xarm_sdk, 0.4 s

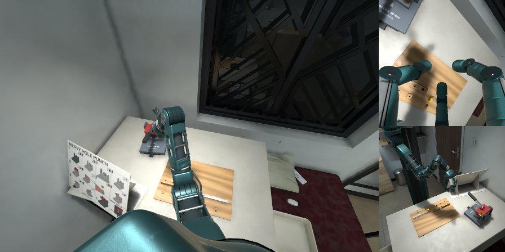R 324 468 325, 44 20 -88, 69 -71 18, 38, tips 0 -27 153, 24 14 153, -24 14 152. Base. Head 50 47. Camera 81 61 880, 44 52 -73, 76 -65 0
arm.set_servo_cartesian([324.5, 468.2, 324.8, 168.5, -26.7, 49.3])
arm.set_gripper_position(220)
arm.move_thumb(0.0, -27.4, 152.7)
arm.move_index(23.8, 13.7, 152.7)
arm.move_middle(-23.6, 13.6, 152.4)
base.move(0.0, 0.0, 0.0)
head.move(49.8, 46.9)

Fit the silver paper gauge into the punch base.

arm.set_servo_cartesian([323.1, 446.8, 303.4, 170.6, -24.6, 44.4])
arm.set_gripper_position(219)
arm.move_thumb(0.0, -27.9, 152.8)
arm.move_index(23.7, 13.8, 152.8)
arm.move_middle(-23.8, 13.5, 152.4)
